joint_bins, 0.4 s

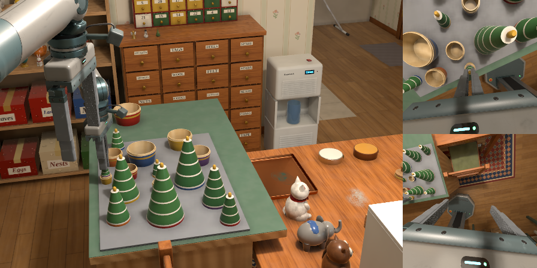R joints 118 31 -87 106 -62 99 -102, 511 -111 479, 0 0 -100, 0 -100 0, 128. L joints 79 87 -111 135 66 -69 53, 337 437 75, 0 0 -100, 0 -100 0, 8. Torso joints 834. Base. Camera 874 -953 947, -14 87 -47, 99 14 -3

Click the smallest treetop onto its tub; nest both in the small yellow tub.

128 128 128 128 128 128 128 255 127 127 128 127 128 129 128 0 128 128 128 128
